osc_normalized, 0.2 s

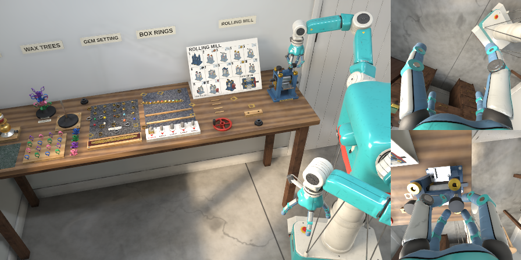R 308 -570 201, 0 -2 -100, -84 54 -1, 33, tips 0 -23 123, 23 0 123, 0 23 123, -23 0 122. L 347 431 227, 1 0 -100, 0 -100 0, 126, tips 0 73 123, 73 0 123, 0 -73 123, -73 0 123. Base. Camera 579 1159 1252, 13 -73 -67, -99 -13 -5

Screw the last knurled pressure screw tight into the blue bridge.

[0.001, 0.000, 0.000, 0.004, 0.008, 0.640, 0.45, 0.000, 0.000, 0.000, 0.000, 0.000, 0.000, 0.000, 0.000, 0.000, 0.000, 0.000, 0.000, 0.000, 0.000, 0.000, 0.000, 0.000, 0.000, -1.00, 0.000, 0.000, 0.000, 0.000, 0.000, 0.000, 0.000, 0.000, 0.000, 0.000, 0.000, 0.000, 0.000, 0.000, 0.000]
